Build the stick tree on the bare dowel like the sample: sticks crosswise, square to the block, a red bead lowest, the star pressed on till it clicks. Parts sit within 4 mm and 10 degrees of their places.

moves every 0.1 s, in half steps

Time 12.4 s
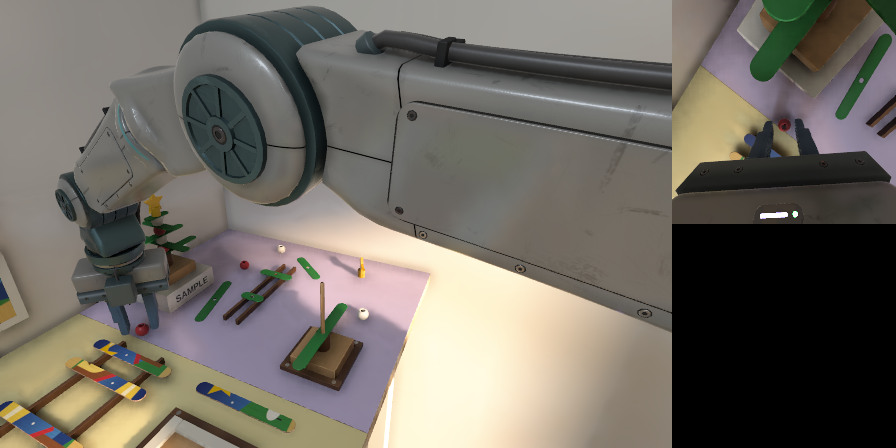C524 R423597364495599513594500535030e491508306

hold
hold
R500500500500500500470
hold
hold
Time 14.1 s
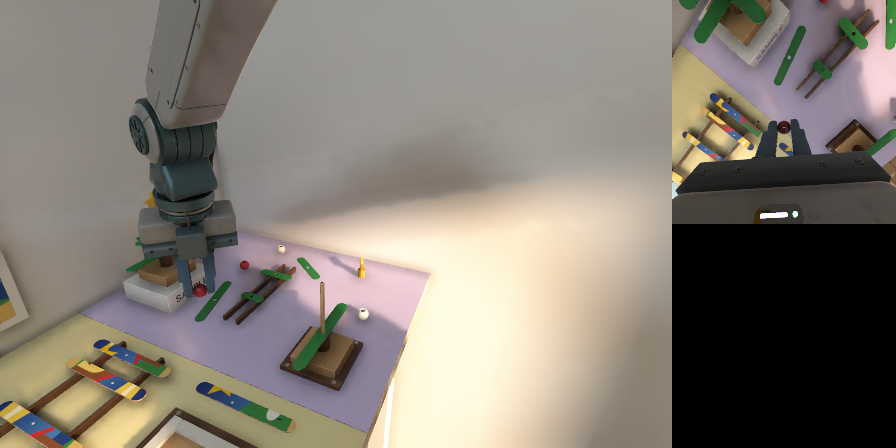C524 R455575358494599513592501538018e508465298

R619454480
R618458482498496499500
R612462482
R598470484499498497500
R579476488
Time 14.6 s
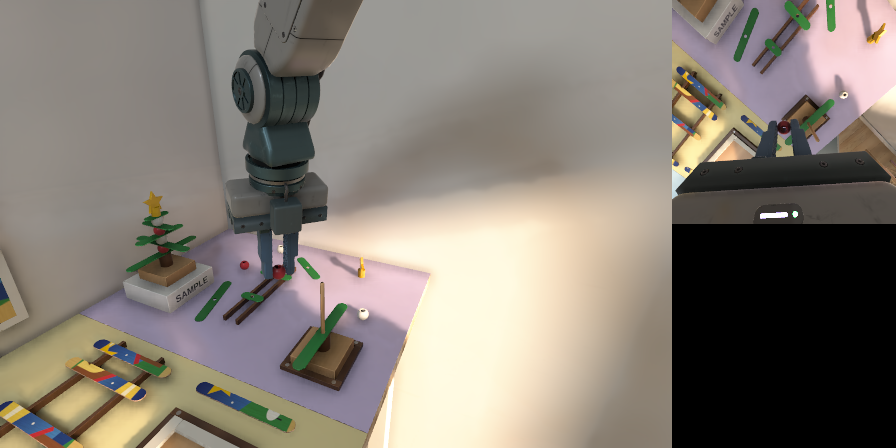C524 R481565353493599513591501541018e527447294

R556484491
R536492496
R518498499
hold
R500500500
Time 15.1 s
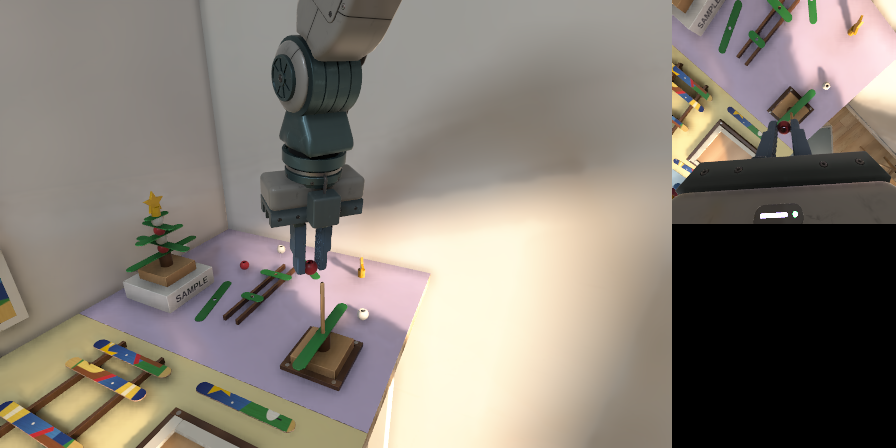C524 R492563352494599512591500541018e532443292

hold
hold
R515508500
R528518501
R525520502
R511516500500498500500
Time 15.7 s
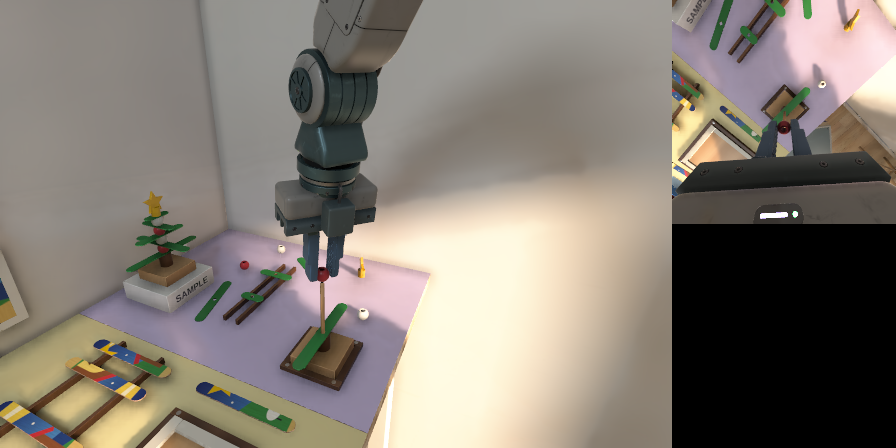C524 R496566352494599512591500541018e533443293

R500512500
R500516500
R500534500
R500556500
R500572500
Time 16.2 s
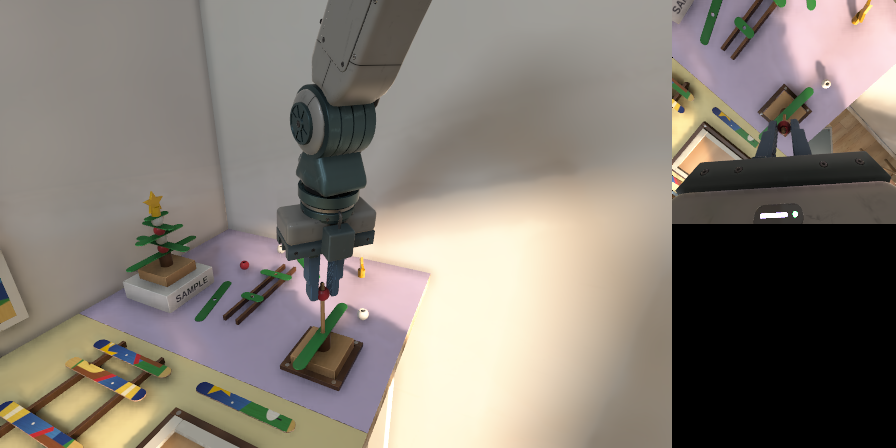C524 R496573352494599512591500541018e530447297

R500576500
R500564500
R500548500
R500524500
R500510500
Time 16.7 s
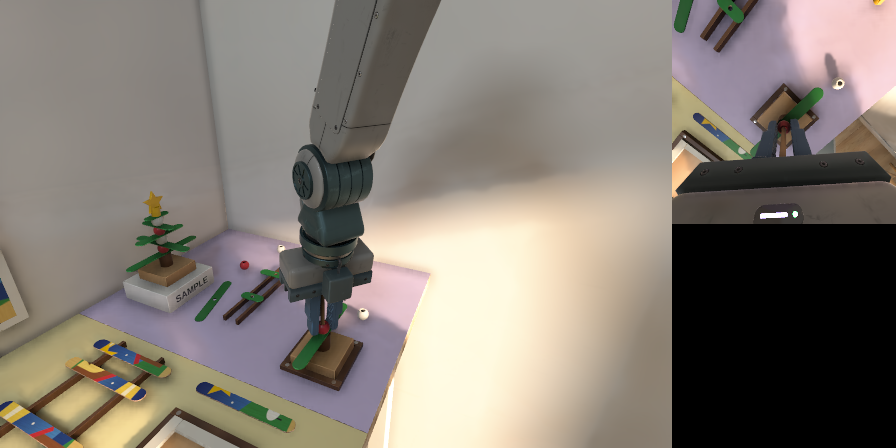C524 R496587352494599512591500542018e525454304

hold
hold
R500500500500500500514
hold
hold
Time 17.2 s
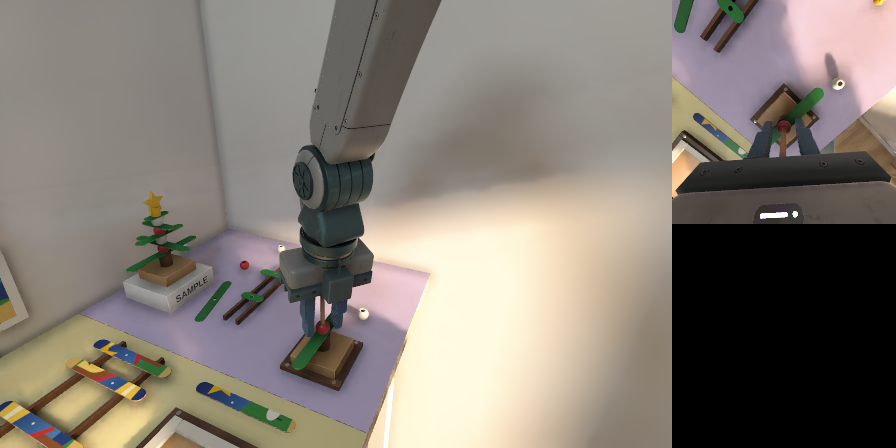C524 R496587352494599513591500542032e525455304

hold
R500490500
R500462500
R500428500
R503396499
R497382501500502500500
